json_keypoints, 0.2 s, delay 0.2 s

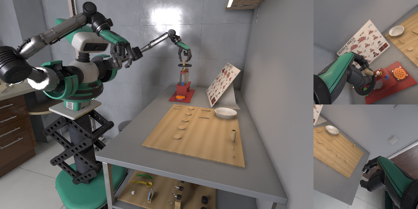R 469 -238 351, 6 0 -100, 100 1 6, 27, tips 14 26 124, 24 68 125, 7 68 125, -10 40 66, -22 39 60. L 601 491 299, 0 0 -100, -100 0 0, 30, tips 15 -24 124, 24 -68 125, 7 -70 126, -10 -41 65, -22 -40 58. Base. Camera 824 -885 447, -29 89 -35, 95 31 0
{"right": {"points": [461.9, -237.3, 471.2, 445.1, -237.7, 350.1, 491.9, -237.4, 352.7], "thumb": [14.5, 26.3, 124.3], "index": [23.5, 68.0, 125.1], "middle": [6.8, 68.3, 125.0], "ring": [-9.7, 39.9, 66.0], "little": [-21.6, 38.7, 59.9]}, "left": {"points": [600.9, 490.4, 418.8, 576.5, 490.7, 298.8, 626.0, 490.7, 298.9], "thumb": [15.0, -24.4, 124.5], "index": [23.9, -68.3, 125.0], "middle": [6.6, -69.5, 125.6], "ring": [-10.2, -40.8, 65.0], "little": [-21.8, -39.8, 58.4]}, "base": [0.0, 0.0, 0.000]}

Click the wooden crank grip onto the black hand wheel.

{"right": {"points": [461.8, -237.4, 470.9, 445.2, -237.8, 349.8, 491.7, -237.6, 352.4], "thumb": [14.6, 27.0, 124.3], "middle": [6.8, 68.4, 125.0], "ring": [-9.8, 39.8, 66.0], "little": [-21.4, 38.7, 60.0]}, "left": {"points": [601.1, 490.3, 414.2, 581.3, 490.6, 294.2, 621.9, 490.5, 294.3], "thumb": [15.1, -31.3, 124.6], "index": [23.8, -64.4, 126.1], "middle": [6.3, -63.6, 125.6], "ring": [-10.2, -39.8, 65.9], "little": [-20.8, -38.8, 59.6]}, "base": [0.0, -0.1, 0.000]}
